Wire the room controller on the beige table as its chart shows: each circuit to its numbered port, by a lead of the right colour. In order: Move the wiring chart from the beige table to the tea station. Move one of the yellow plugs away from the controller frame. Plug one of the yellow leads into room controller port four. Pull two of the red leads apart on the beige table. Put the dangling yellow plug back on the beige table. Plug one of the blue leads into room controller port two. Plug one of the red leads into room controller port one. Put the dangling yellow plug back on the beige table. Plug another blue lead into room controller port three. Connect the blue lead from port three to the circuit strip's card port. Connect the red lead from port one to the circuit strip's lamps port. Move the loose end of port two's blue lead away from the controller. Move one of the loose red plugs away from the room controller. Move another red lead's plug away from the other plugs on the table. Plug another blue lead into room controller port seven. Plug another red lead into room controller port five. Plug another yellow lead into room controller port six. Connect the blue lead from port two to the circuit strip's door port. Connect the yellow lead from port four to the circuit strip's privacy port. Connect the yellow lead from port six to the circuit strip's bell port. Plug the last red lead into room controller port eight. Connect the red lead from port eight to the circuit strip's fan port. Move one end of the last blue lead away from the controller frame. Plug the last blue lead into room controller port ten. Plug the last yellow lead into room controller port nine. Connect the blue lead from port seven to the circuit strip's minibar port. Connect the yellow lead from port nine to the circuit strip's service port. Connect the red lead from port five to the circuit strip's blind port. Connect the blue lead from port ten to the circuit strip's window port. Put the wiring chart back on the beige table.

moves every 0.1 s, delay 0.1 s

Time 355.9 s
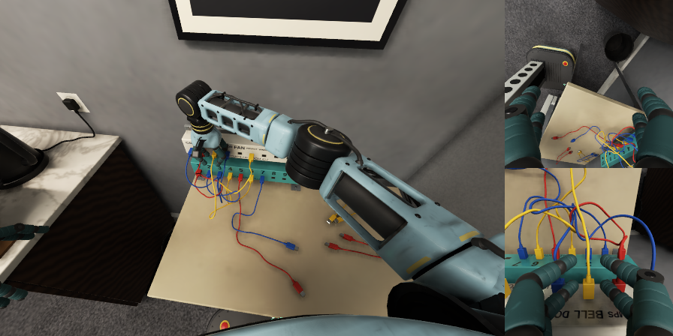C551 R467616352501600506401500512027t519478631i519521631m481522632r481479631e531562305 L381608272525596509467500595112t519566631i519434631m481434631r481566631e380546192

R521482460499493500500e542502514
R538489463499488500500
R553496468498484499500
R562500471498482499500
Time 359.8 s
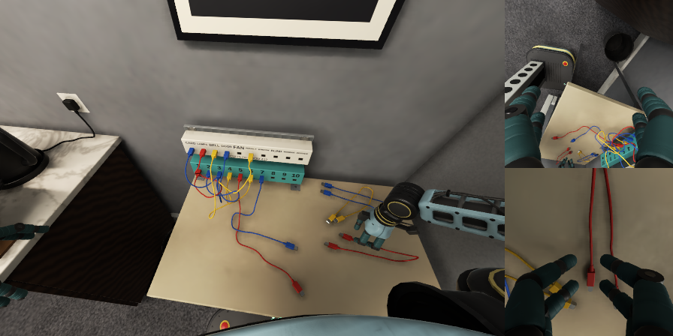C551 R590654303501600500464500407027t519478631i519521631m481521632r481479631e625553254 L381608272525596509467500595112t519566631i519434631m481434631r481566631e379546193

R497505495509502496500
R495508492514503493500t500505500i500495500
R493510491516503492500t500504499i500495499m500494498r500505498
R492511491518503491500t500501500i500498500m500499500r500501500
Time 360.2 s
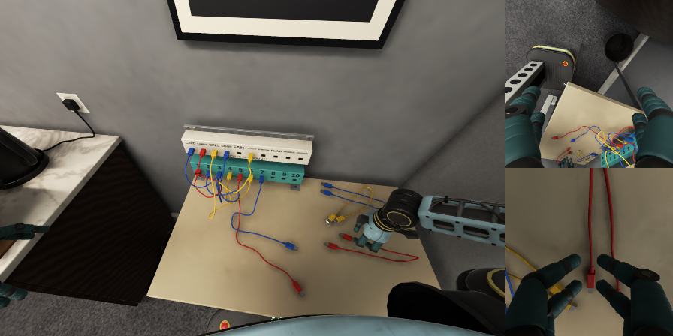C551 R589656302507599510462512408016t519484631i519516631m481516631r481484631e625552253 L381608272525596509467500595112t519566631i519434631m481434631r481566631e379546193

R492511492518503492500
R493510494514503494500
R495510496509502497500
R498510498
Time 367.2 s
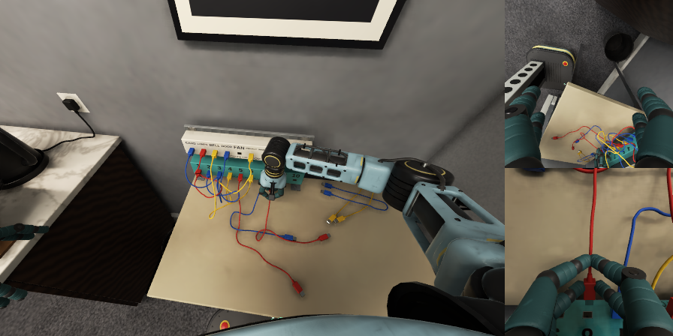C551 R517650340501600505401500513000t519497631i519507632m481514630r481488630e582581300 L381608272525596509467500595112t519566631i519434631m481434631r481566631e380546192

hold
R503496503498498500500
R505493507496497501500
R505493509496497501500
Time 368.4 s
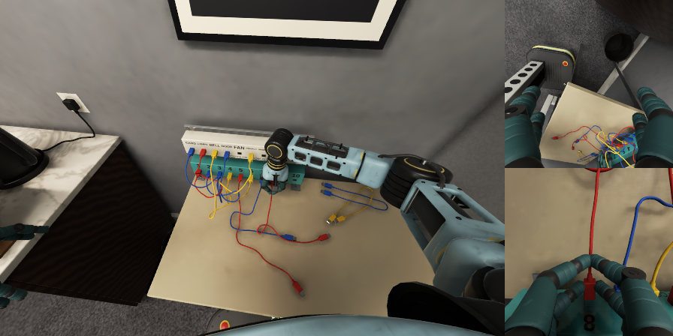C551 R519648345500600501400500510000t519497631i519507632m481514630r481488630e581580302 L381608272525596509467500595112t519566631i519434631m481434631r481566631e380546193

hold
hold
R502500504
R502500508
R503500511
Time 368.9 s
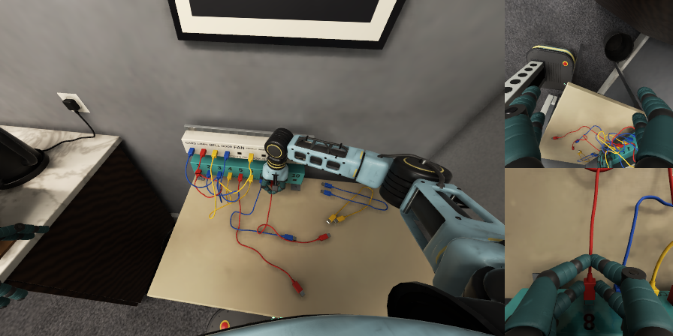C551 R519648346500600501401500510000t519497631i519507632m481514630r481488630e580580302 L381608272525596509467500595112t519566631i519434631m481434631r481566631e380546193

R503500512
R503500512
R503500511
R502500504e500496502
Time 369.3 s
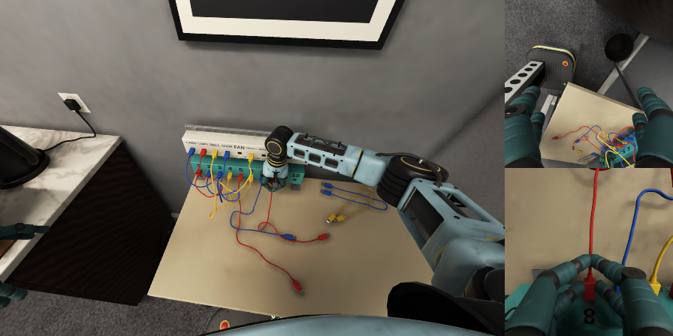C551 R519648349500600500400500510000t519497631i519507632m481514630r481488630e579580303 L381608273525596509467500595112t519566631i519434631m481434631r481566631e380546194

R501500500
R501501499
hold
hold
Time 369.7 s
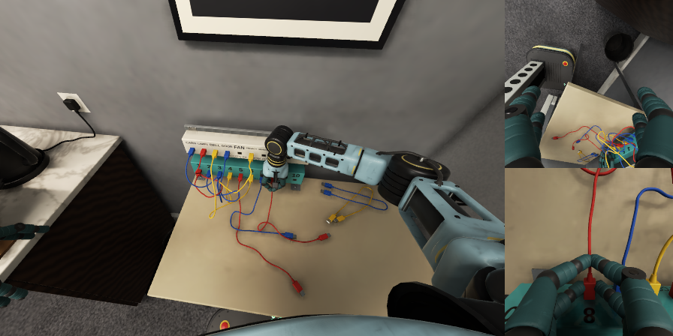C551 R519648348500600501400500510000t519497631i519507632m481514630r481488630e580579303 L381608272525596509467500595112t519566631i519434631m481434631r481566631e380546193

hold
hold
R501500500
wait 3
Rt500526482r500535476
Rt500517488i500471479m500472484r500527484
Rt500497497i500494494m500491496r500507496
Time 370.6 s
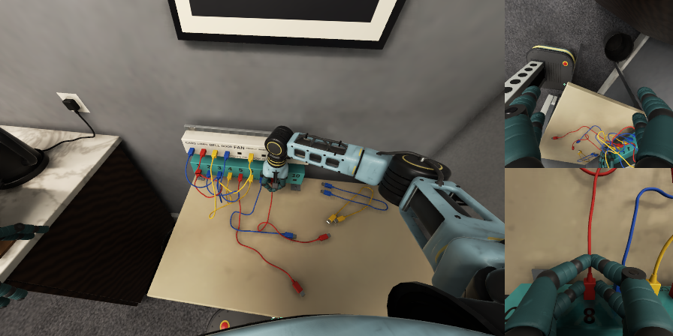C551 R519648348500600501400500510000t519497631i519507632m481514630r481488630e580579302 L381608272525596509467500595112t519566631i519434631m481434631r481566631e380546192

Rt500483500i500513499m500506500r500492501
Rt500482501i500516500m500508501r500490501
Rt500487502i500516502m500509501r500490502
Ri500508501m500505501r500494501
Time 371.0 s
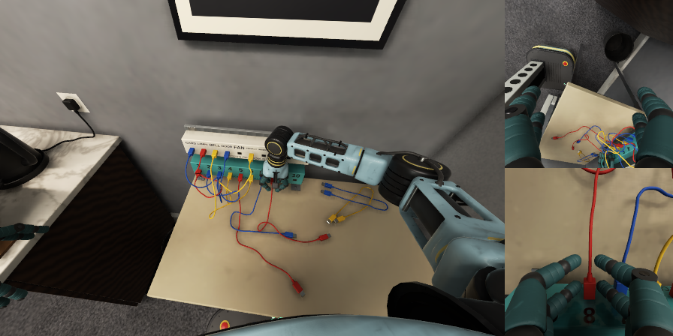C551 R519648348500600501400500510024t519480631i519519631m481520631r481480631e580579302 L381608272525596509467500595112t519566631i519434631m481434631r481566631e380546192

R501499499m500502500r500499500
hold
R501498499m500499500
R501498498
R501495495
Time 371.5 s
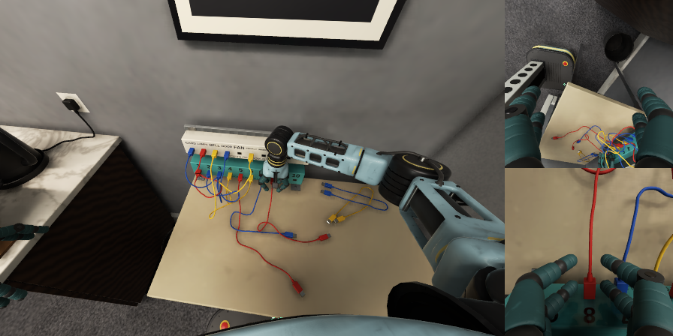C551 R519648348500600501400500510027t519479631i519522631m481522631r481478631e580579302 L381608272525596509467500595112t519566631i519434631m481434631r481566631e380546192

R500491489
R499484477500501500500
R500479464500503500500
R508483455500510500500
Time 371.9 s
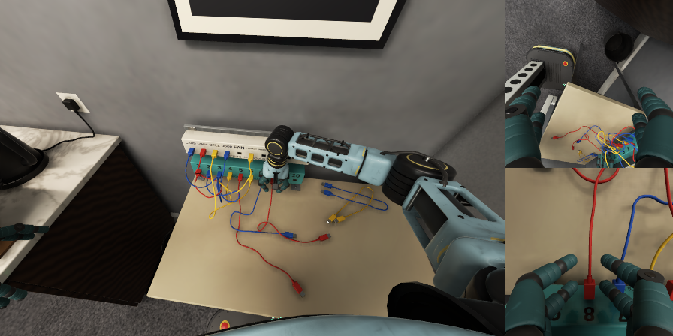C551 R519644343500600501401500511027t519479631i519522631m481521631r481478631e584578301 L381608272525596509468500595112t519566631i519434631m481434631r481566631e380546192

R520491452499519500500
R533501454499528500500
R542507457498535500500
R547510459498539500500
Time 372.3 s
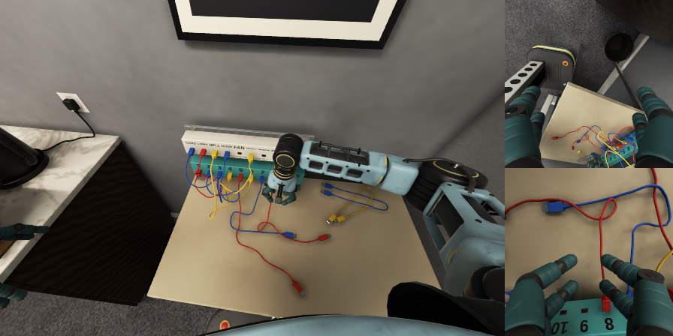C551 R525641328500600502406499533027t519479631i519522631m481521631r481478631e597578293 L381608272525596509467500595112t519566631i519434631m481434631r481566631e380546192

R549511459498541500500
R550512458499541500500
R550512459499541501500
R546515462499537501500
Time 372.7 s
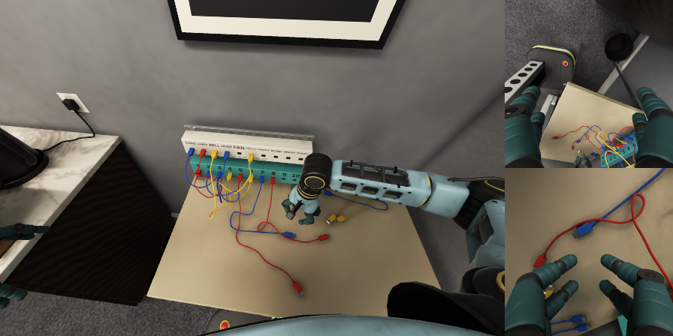C551 R542645314500600501432499573028t519479631i519522631m481521631r481478631e611574279 L381608272525596509467500595112t519566631i519434631m481434631r481566631e380546192

R539518468499531500500
R526521479499521500500
R514521489499511500500
R506515495
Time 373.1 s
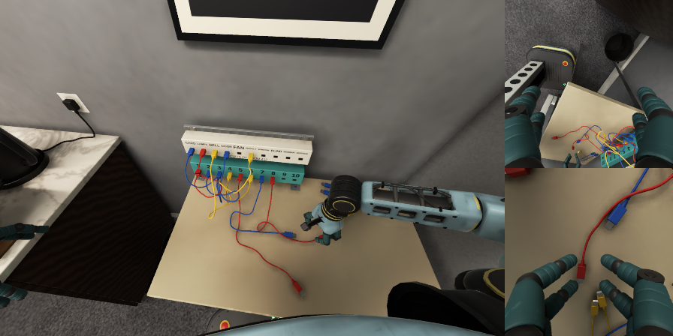C551 R554651304499600500461499592028t519479631i519522631m481521631r481478631e618570271 L381608273525596509467500595112t519566631i519434631m481434631r481566631e379546193

hold
hold
hold
hold
hold
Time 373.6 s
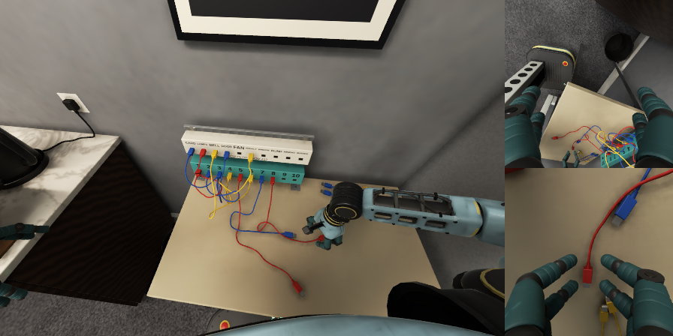C551 R554654303499600500462500593028t519479631i519522631m481521631r481478631e618570270 L381608272525596509467500595112t519566631i519434631m481434631r481566631e379546193

R500507500500504500500
R500515500500508500500
R501520500500508500500
R501519500500506500500e496506505
R501516499
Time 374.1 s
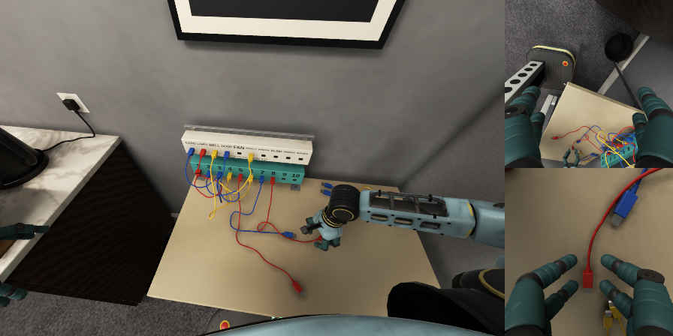C551 R554659304499600500469500595028t519479631i519522631m481521631r481478631e616573271 L381608272525596509467500595112t519566631i519434631m481434631r481566631e379546193

R501513499
hold
hold
R500501499
